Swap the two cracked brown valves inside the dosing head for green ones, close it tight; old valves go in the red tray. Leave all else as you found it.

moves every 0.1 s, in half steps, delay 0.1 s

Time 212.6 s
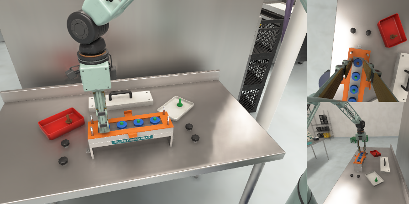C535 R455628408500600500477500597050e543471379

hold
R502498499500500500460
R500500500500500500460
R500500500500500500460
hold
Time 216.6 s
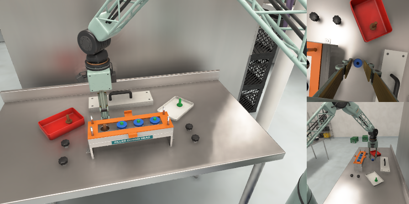C535 R447650444500600500477500597050e530492402

R501432491
R504414482
R508406466
R509412451
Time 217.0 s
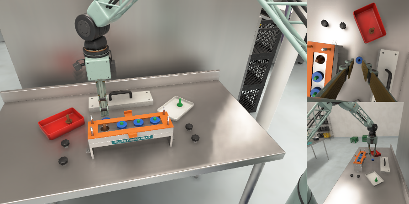C535 R448634441499600500477500597030e535485399

R512422435
R517430425
R518446414
R518462410
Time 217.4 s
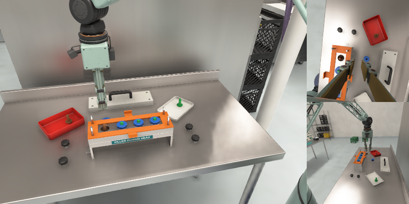C535 R451618427499600501477499597030e543473389

R516482415
R517504429
R510528454
R504544475
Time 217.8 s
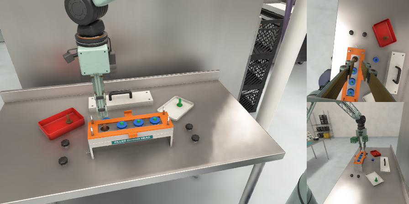C535 R454616410499600501477499597030e548466378

R501550491
R501546497
R500534500
R500526500
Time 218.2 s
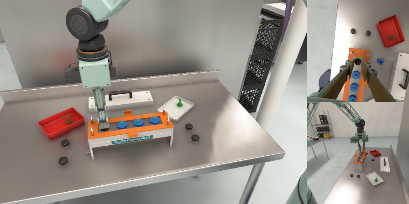C535 R455625408500600500477500597030e544469378

R500514500
hold
hold
R500500500500500500470
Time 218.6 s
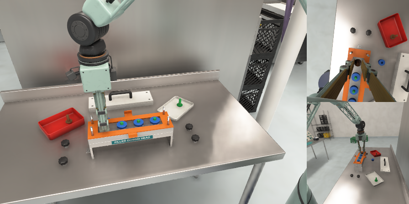C535 R455628408500600500477500597030e543471379

R500500500
hold
hold
hold
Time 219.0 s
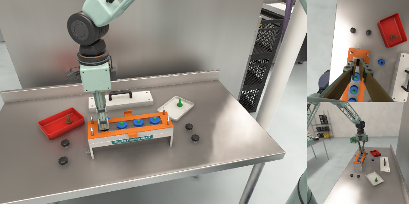C535 R455628408500600500477500597011e543471379

hold
hold
hold
R500480500
R500458500
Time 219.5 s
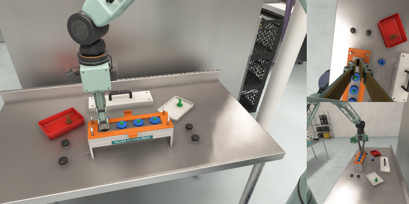C535 R455628408500600500477500597010e543471379

R500436500
R496432501500500500500
R485432507
R469444514
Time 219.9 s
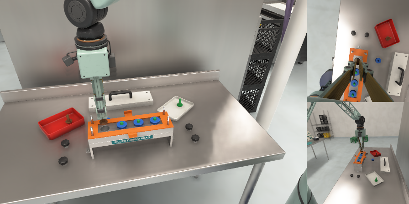C535 R454614408499600500477500597010e548466377

R441462526
R419478535
R404498542
R401512543
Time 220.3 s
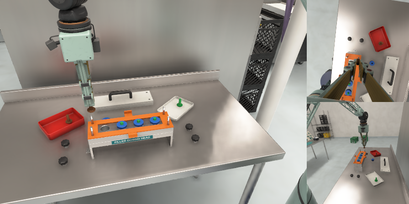C535 R441606414501600500477501597010e543470379

R401524543
R401532543
R403542543
R406548540
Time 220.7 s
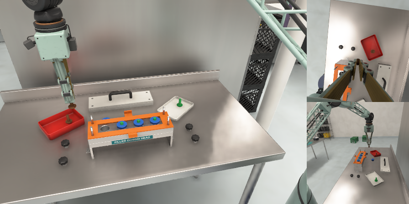C535 R421611423502600499477501597010e527487386

R409556538
R413560537
R425570533
R439574526
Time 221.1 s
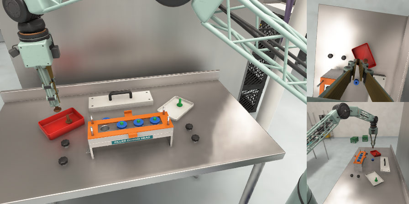C535 R402621431502600499477501597010e511510392

R463564516
R484548508
R494524502
hold
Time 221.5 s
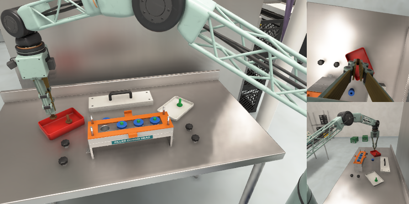C535 R396633434501600500477500597010e504524396

hold
R500500500
hold
hold
hold
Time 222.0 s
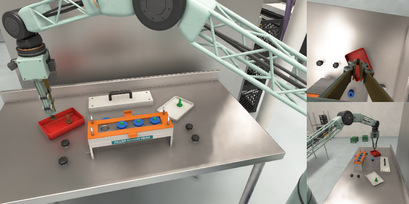C535 R396634434500600500477500597010e504524395

R502502499
hold
R500500500
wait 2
R500520500
